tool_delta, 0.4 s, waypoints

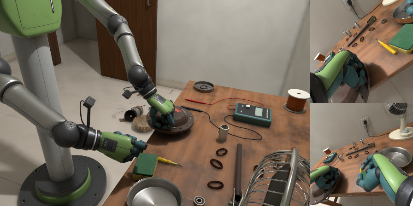R -42 497 619, 53 51 68, 80 -3 -60, 5, tips 18 33 107, 18 61 108, 6 44 74, -10 40 66, -22 39 59. L 40 554 767, 8 100 -4, -88 9 47, 4, tips 18 -31 106, 19 -57 108, 7 -44 67, -10 -41 61, -22 -41 55. Camera 1318, 1 50 87, 100 -1 0

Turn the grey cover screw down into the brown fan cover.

R500500500500500500501t500499500i500500500m500500500r500500500l500500500 L499501500500495450496t500498499i500502499m499500507r500501506l501502505
